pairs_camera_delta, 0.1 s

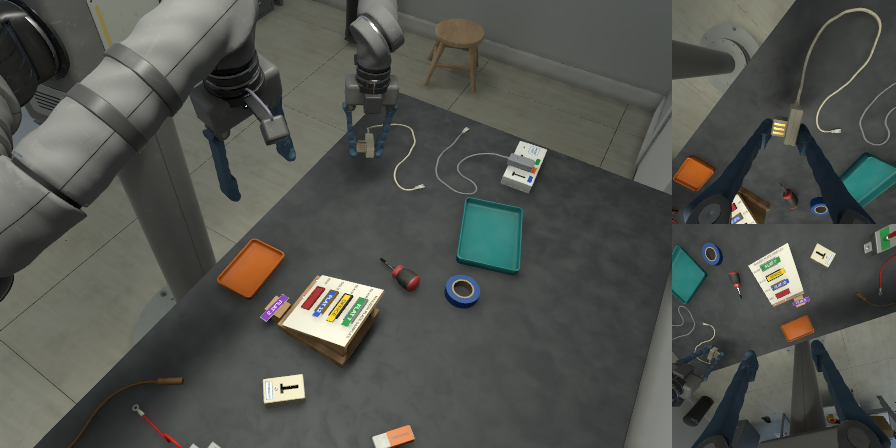R -109 -78 691, 4 53 85, -73 59 -34, 84. L 63 -160 1042, -4 69 72, 100 1 4, 35. Camera 792, 1 -64 -77

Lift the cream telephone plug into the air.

R: position x=+45 y=-13 z=+11 rotation rx=+7.9 ry=+8.9 rz=+8.3 grip=-34 | L: position x=+13 y=-11 z=-26 rotation rx=-2.2 ry=-18.8 rz=-16.2 grip=-35
